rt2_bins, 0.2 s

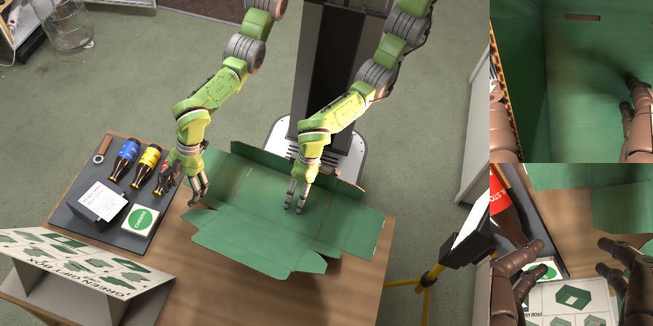R 661 -256 842, 34 -6 -94, 18 98 0, 65, tips 19 -40 147, 18 40 147, -18 40 146, -18 -40 147. L 491 44 770, 6 0 -100, 100 -7 6, 126, tips 19 75 147, 18 -74 146, -18 -74 147, -18 75 147. Base. Camera 1184 131 1910, -52 -20 -83, -35 94 -1

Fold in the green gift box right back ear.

0 141 129 104 128 128 128 122 128 128 128 128 128 128 128 128 128 128 128 128 128 128 128 128 128 128 17 127 127 128 128 128 129 128 128 128 128 128 128 128 128 128
